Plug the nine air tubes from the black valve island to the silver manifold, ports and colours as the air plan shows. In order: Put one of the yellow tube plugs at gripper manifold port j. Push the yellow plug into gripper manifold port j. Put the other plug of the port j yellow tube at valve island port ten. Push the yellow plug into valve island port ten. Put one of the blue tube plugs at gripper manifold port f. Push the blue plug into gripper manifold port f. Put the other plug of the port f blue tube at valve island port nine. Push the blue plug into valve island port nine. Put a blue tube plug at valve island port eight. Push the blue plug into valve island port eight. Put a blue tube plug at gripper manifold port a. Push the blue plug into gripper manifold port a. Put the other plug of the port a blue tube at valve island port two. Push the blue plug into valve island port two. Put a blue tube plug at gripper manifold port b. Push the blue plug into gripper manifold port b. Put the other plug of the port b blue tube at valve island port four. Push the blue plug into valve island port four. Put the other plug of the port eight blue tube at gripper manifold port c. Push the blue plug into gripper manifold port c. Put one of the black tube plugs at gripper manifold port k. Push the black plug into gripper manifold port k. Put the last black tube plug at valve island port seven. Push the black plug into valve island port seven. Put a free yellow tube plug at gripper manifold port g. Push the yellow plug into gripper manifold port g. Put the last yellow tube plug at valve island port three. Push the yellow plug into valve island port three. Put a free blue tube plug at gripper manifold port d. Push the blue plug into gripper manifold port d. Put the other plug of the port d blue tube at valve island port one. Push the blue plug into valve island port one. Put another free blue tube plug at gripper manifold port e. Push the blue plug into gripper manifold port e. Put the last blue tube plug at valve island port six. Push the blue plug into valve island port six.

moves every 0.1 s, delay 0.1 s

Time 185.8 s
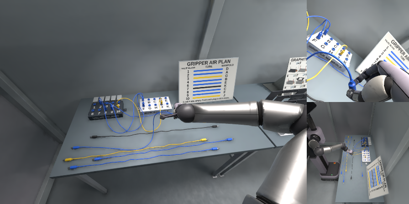C545 R526628352493599511514490599003t512529604i513552605m506537555r492535549e584555289

B543516498
B530511499
B514505500
hold
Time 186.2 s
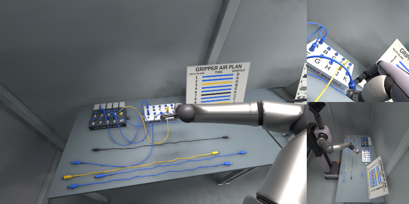C546 R527629350494599510514491599003t512529604i513552605m506537555r492535549e586554285

hold
hold
hold
hold
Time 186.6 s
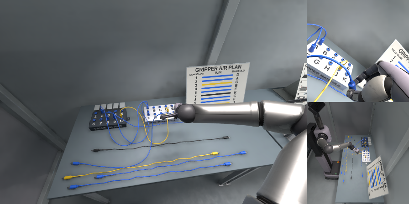C546 R527628351493599511514490599003t512529604i513552605m506537555r492535549e585555288

hold
hold
hold
hold
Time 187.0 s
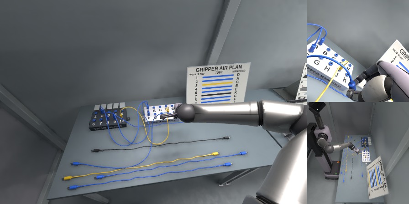C546 R527629351494599511514490599003t512529604i513552605m506537555r492535549e585555287

R492499511501501505500
R485499522501503511500
R477498534502504517500
R472498541502505521500
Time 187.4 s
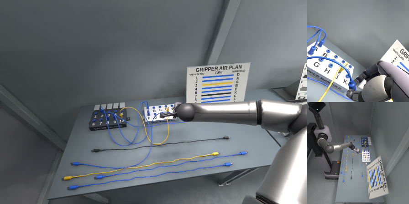C546 R525628353490599511515490598003t512529604i513552605m506537555r492535549e584555288

R470498545503505523500t501506498i500494498
R469498546503505523500t501507498i500493498r500500499
R469498547503505524500t501508497i501491497m500501499
R469499546503505524500t502509497i502490497
